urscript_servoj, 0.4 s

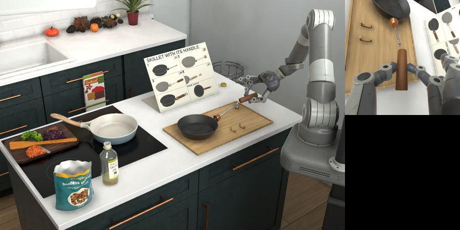R joints 71 39 6 105 -105 -65 116, 458 -406 1027, 67 32 -67, 71 -53 45, 20, tips 0 -24 175, 30 98 175, 0 20 177, -30 104 172. Torso joints 844. Base. Camera -103 1642 2099, 38 -78 -49, -90 -44 0
servoj([1.2443, 0.6818, 0.1024, 1.8281, -1.8362, -1.1401, 2.0215])
rq_move(221)
set_thumb([0.000, -0.024, 0.175])
set_index([0.030, 0.098, 0.175])
set_middle([0.000, 0.020, 0.177])
set_ring([-0.030, 0.104, 0.172])
set_torso([0.844])
set_base([0.000, 0.000, 0.0000])

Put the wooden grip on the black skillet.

servoj([1.1903, 0.7338, 0.0819, 1.7018, -1.9406, -1.2011, 2.0006])
rq_move(246)
set_thumb([0.000, -0.011, 0.171])
set_index([0.030, 0.095, 0.176])
set_middle([0.000, 0.000, 0.170])
set_ring([-0.030, 0.096, 0.175])
set_base([0.000, 0.000, -0.0001])
